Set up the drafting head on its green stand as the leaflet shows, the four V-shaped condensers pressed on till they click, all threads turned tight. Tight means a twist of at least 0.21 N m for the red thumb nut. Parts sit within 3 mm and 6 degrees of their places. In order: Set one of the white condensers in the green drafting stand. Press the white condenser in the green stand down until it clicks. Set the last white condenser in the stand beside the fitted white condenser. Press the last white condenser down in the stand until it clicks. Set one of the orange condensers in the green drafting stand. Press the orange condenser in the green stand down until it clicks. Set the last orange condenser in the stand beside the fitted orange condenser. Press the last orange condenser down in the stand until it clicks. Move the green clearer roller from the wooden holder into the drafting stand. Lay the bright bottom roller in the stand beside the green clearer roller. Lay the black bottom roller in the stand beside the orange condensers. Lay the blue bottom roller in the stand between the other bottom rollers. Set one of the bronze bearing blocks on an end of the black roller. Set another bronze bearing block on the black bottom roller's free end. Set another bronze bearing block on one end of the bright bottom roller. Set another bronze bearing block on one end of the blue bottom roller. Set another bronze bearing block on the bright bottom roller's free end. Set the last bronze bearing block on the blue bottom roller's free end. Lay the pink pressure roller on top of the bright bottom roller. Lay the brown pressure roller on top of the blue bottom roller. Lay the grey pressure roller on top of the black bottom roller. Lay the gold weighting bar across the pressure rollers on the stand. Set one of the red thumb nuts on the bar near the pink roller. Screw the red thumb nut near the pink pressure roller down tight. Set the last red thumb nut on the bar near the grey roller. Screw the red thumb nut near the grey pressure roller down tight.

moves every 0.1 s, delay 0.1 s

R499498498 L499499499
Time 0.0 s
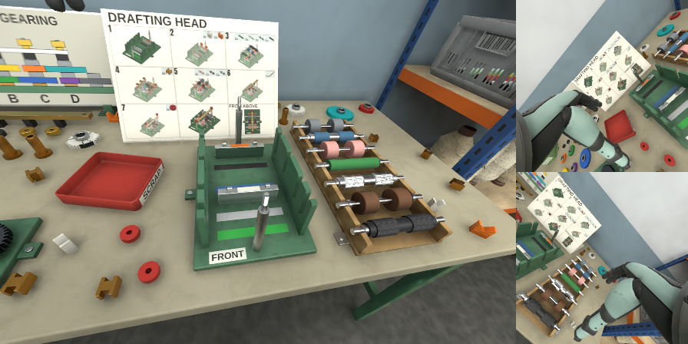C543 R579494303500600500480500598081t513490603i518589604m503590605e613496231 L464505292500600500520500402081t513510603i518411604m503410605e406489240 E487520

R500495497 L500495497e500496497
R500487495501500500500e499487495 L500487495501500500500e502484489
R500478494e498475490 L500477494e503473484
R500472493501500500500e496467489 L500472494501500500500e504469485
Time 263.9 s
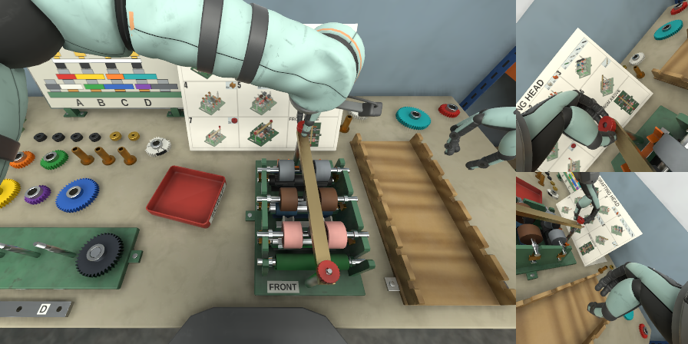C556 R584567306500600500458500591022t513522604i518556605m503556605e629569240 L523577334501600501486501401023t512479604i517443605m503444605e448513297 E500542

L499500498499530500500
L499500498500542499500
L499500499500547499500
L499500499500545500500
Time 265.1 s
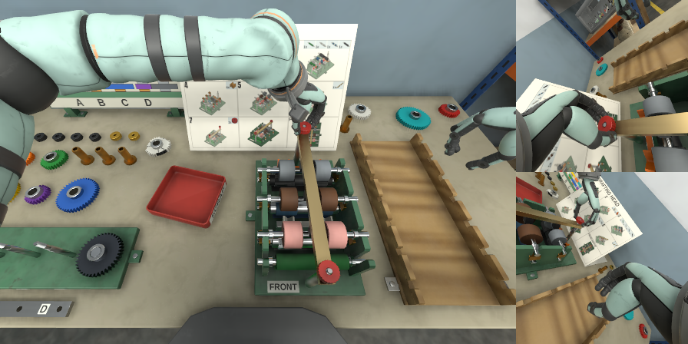C556 R584567306500600500458500591022t513522604i518556605m503556605e630569240 L524577333501600499418500442026t513481605i518442605m503443605e432528302 E500542

Lt500502500i500498500m500498500
Lt500502500i500497500m500497500
Lt500506500i500494500m500494500
Lt500506500i500494500m500493500
Li500495500
Lm500497500
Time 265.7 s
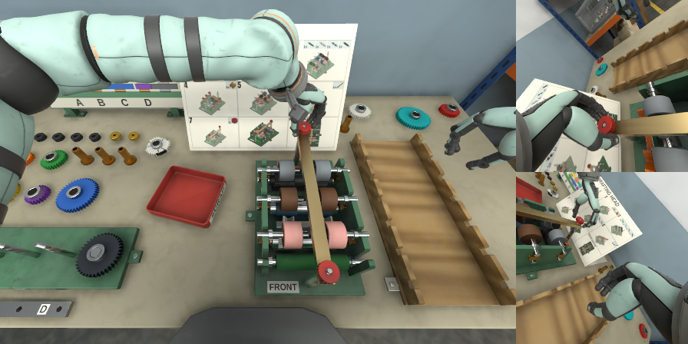C556 R584567306500600500458500591022t513522604i518556605m503556605e630569240 L524577333501600499418500442037t512486605i518436605m503436605e432528302 E500542

hold
hold
L500499500m501499500
L504498503
L507497506501500501500
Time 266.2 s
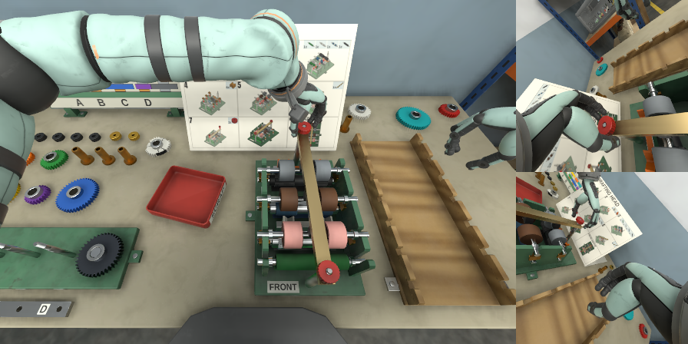C556 R584567306500600500458500591022t513522604i518556605m503556605e630569240 L524577334501600499418500442041t512487605i518434605m503434605e433528302 E500542

L505497509501498501500
L501498510500496500500
L500498511500496500500t499494499
L502499510500496500500t499491499
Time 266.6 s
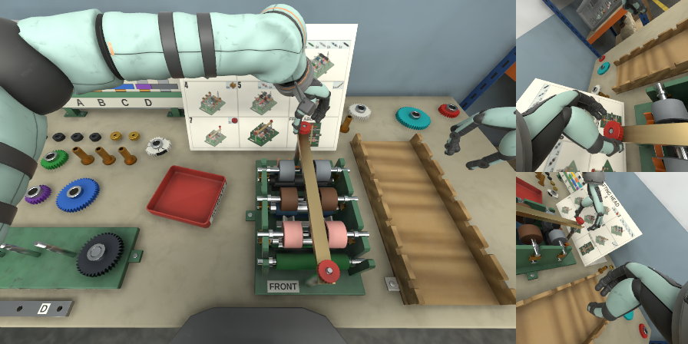C556 R584567306500600500458500591022t513522604i518556605m503556605e630569240 L526577338500600499420500439049t514495605i518434605m504434605e437528303 E500542

L505499507501496500500t499488499
L508498504501495500500t501487500
L509498501500495500500t504487500
L510498497500495499500t506489500
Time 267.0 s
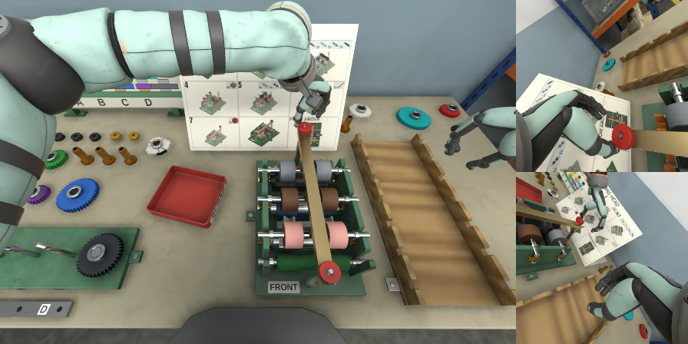C556 R585567306500600500458501591022t513522604i518556605m503556605e630569240 L528577341500600500424500434043t507489604i518434605m504434605e441528302 E500542

L508498493500495499500t509492500
L506499490500495500500t509498500
L502499489500495500500t508503501
L498499489501496500500t506507501
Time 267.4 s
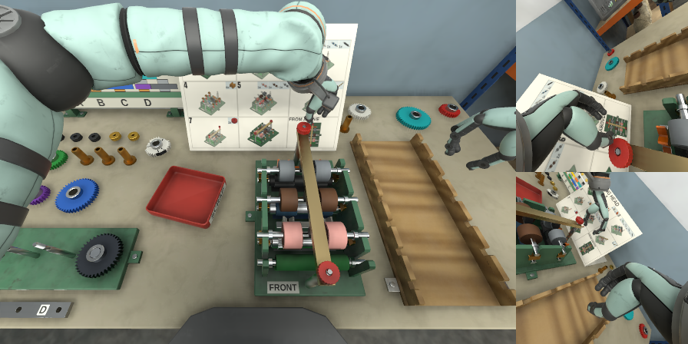C556 R584567305500600500458500591022t513522604i518556605m503556605e629569240 L531577339500600499429500429030t513477603i518434605m504434605e443526302 E500542

L494499490500496500500t504509501
L491500491500495500500t502511501e496492498
L489500494500495500500t499512501
L487499498500496500500t496512501
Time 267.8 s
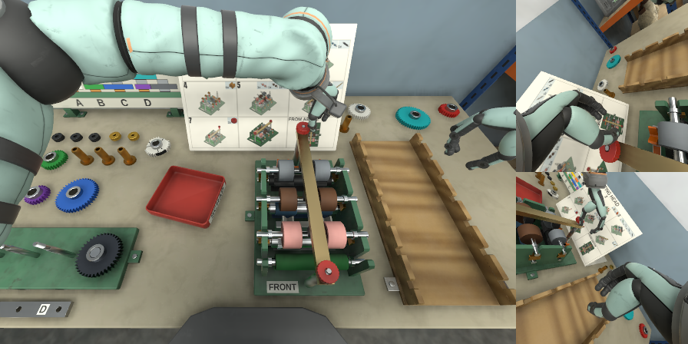C556 R584567306500600500458500591022t513522604i518556605m503556605e629569240 L529577336500600500434500425035t520481604i518434605m504434605e441522301 E500542

L487499501500496500500t494510501
L488499505500495500500t492507501
L491499508500495500500t490503500
L493499509500496500500t490499500
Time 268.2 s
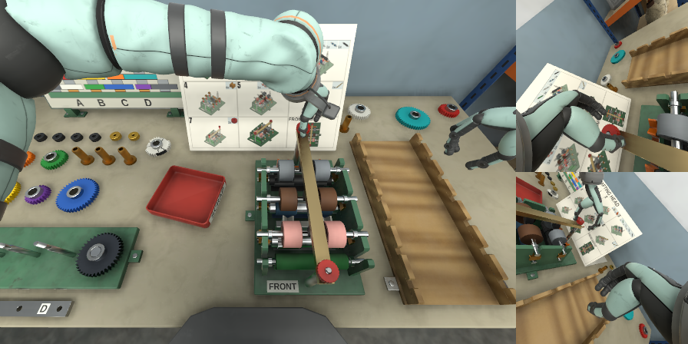C556 R584567306500600500458500591022t513522604i518556605m503556605e630569241 L525577337500600499439500420048t518495605i518434605m504434605e439522301 E500542

L497499510500496500500t492495499
L501499510500496500500t495493500
L504499507501496500500t497491500
L506499504501495500500t501489500
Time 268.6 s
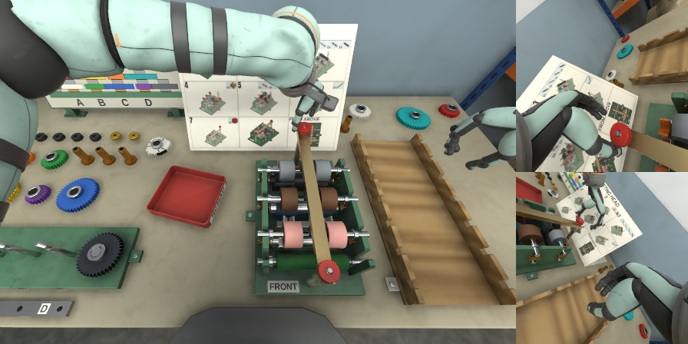C556 R584567306500600500458500591022t513522604i518556605m503556605e630569240 L525577341500600499444499417049t507496604i518434605m504434605e441522301 E500542

L508499501500495500500t504489500
L509498498500496500500t507490500
L508498494500496499500t510492500
L506499491500495499500t512497501
